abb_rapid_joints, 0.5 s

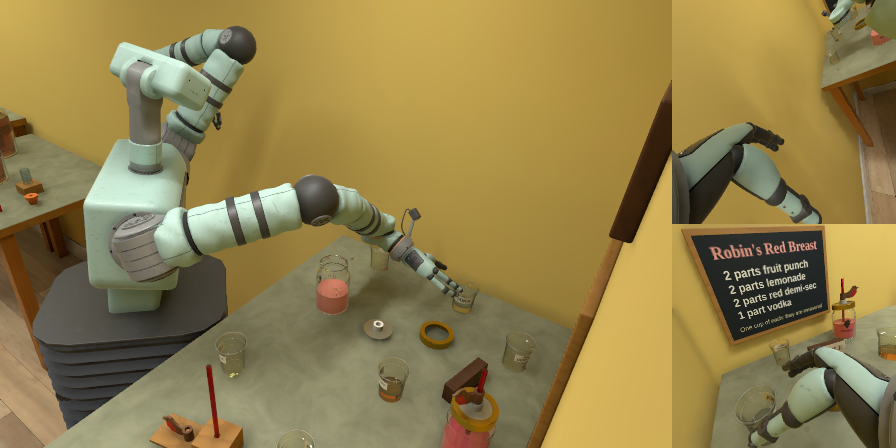R joints 115 25 -128 72 -142 88 -10, 698 -164 93, 84 -3 -54, -3 -100 0, 78, tips 13 -6 105, 18 85 106, 4 85 105. L joints 146 36 68 137 -78 -124 -104, 131 435 260, 0 0 -100, -100 0 0, 81, tips 13 10 103, 18 -89 104, 3 -89 105. Torso joints 235. Camera 240 -990 759, 19 84 -51, 98 -19 5
T_ROB_R: MoveAbsJ [114.7,24.9,-128.5,71.7,-142.2,88.1,-10.4], vmax, fine, tool0;
T_ROB_R: g_MoveTo 78.2;
T_ROB_R: Set_thumb [12.6,-6.2,104.6];
T_ROB_R: Set_index [18.0,84.6,105.8];
T_ROB_R: Set_middle [3.6,84.7,105.4];
T_ROB_L: MoveAbsJ [145.9,35.6,68.4,137.0,-78.1,-124.0,-104.1], vmax, fine, tool0;
T_ROB_L: g_MoveTo 80.6;
T_ROB_L: Set_thumb [12.7,10.3,103.3];
T_ROB_L: Set_index [17.8,-89.0,104.3];
T_ROB_L: Set_middle [3.4,-89.5,105.3];
Set_torso [234.7];

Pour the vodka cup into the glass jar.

T_ROB_R: MoveAbsJ [105.1,18.6,-127.3,52.8,-141.3,81.8,-14.8], vmax, fine, tool0;
T_ROB_R: g_MoveTo 68.9;
T_ROB_R: Set_thumb [12.7,-1.2,104.8];
T_ROB_R: Set_index [17.9,79.5,105.0];
T_ROB_R: Set_middle [3.6,79.7,105.4];
T_ROB_L: MoveAbsJ [146.0,35.7,68.3,137.0,-78.1,-124.0,-104.2], vmax, fine, tool0;
